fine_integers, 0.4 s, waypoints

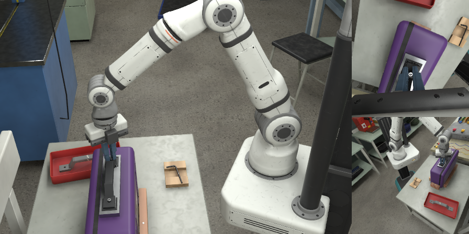R 488 247 974, 0 1 -100, -58 -81 0, 9. Base. Camera -68 1035 1793, 32 -74 -59, -92 -39 -2
48824,24655,97358,-29866,9599,40,861,0,0,0

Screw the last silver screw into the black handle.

48350,24237,97358,-22357,22038,6,0,-1,0,-5
